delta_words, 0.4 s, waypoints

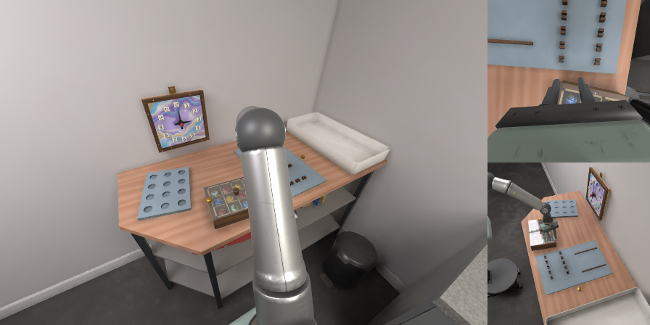R 71 569 696, 28 94 22, 61 1 -79, 36. Camera 704, 0 62 78, 100 0 0

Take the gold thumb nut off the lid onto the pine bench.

R left 123 down 2 near 93 tipnear 6 cw 11 tipleft 10
